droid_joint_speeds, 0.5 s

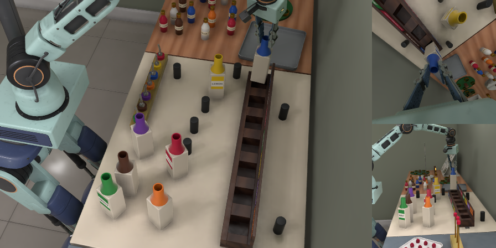R joints -26 47 1 56 9 66 139, 628 341 1017, 10 22 -97, -90 43 1, 26. Torso joints 340. Base. Camera 606 -750 1903, -13 62 -77, 98 20 0

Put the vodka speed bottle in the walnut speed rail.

[0.00, 0.03, 0.00, 0.00, 0.01, -0.03, 0.01, 1.00, 0.000, 0.000, 0.000, 0.000]
